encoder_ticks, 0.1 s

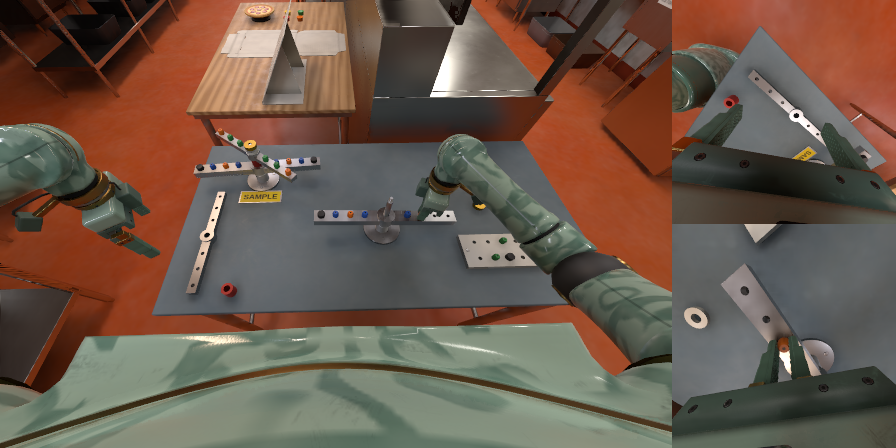R joints 35 34 -38 94 88 -121 6, 449 -250 81, 1 4 -100, -94 35 0, 15. L joints 34 77 -40 118 110 -105 9, 352 395 187, 1 -2 -100, 87 50 0, 110. Torso joints 446. Base. Camera 99 -1 618, 51 -1 -86, -3 -100 0
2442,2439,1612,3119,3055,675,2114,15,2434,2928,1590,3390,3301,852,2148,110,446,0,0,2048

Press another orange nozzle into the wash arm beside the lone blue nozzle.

2448,2435,1598,3116,3053,661,2131,0,2437,2927,1590,3390,3303,849,2150,110,445,0,0,2048
